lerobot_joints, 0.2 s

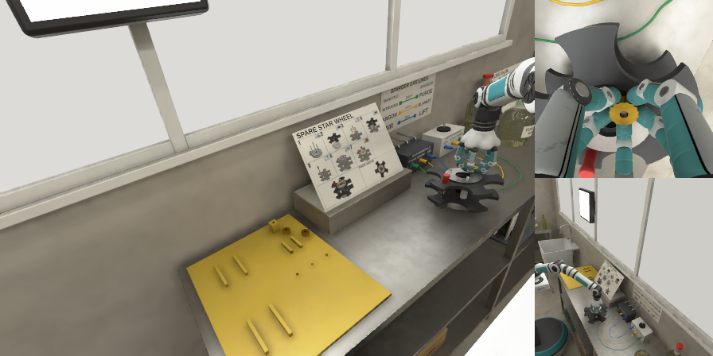R joints 55 58 55 0 67 169, 470 -577 949, 0 1 -100, -73 69 0, 22, tips 0 -19 145, 18 -6 145, 11 16 145, -11 15 146, -18 -6 146. Torso joints 701. Base. Camera 105 424 1489, 78 -39 -48, -52 -84 -16
{"j1.pos": 54.7, "j2.pos": 57.6, "j3.pos": 55.4, "j4.pos": 0.3, "j5.pos": 67.1, "j6.pos": 168.6, "grip.pos": 14, "thumb_x.pos": 0.0, "thumb_y.pos": -19.3, "thumb_z.pos": 145.4, "index_x.pos": 18.4, "index_y.pos": -6.1, "index_z.pos": 145.1, "middle_x.pos": 11.3, "middle_y.pos": 15.7, "middle_z.pos": 145.0, "ring_x.pos": -10.9, "ring_y.pos": 15.4, "ring_z.pos": 145.6, "little_x.pos": -18.1, "little_y.pos": -5.6, "little_z.pos": 145.5, "t1.pos": 700.9, "forward.pos": 0.0, "left.pos": 0.0, "turn_left.pos": 0.0}

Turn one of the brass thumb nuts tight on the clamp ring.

{"j1.pos": 54.7, "j2.pos": 57.7, "j3.pos": 54.9, "j4.pos": 0.3, "j5.pos": 67.5, "j6.pos": 166.1, "grip.pos": 14, "thumb_x.pos": 0.0, "thumb_y.pos": -20.1, "thumb_z.pos": 145.3, "index_x.pos": 19.4, "index_y.pos": -6.1, "index_z.pos": 145.1, "middle_x.pos": 12.3, "middle_y.pos": 15.7, "middle_z.pos": 145.0, "ring_x.pos": -10.9, "ring_y.pos": 16.4, "ring_z.pos": 145.6, "little_x.pos": -19.1, "little_y.pos": -5.7, "little_z.pos": 145.5, "t1.pos": 701.1, "forward.pos": -0.1, "left.pos": -0.2, "turn_left.pos": 0.0}
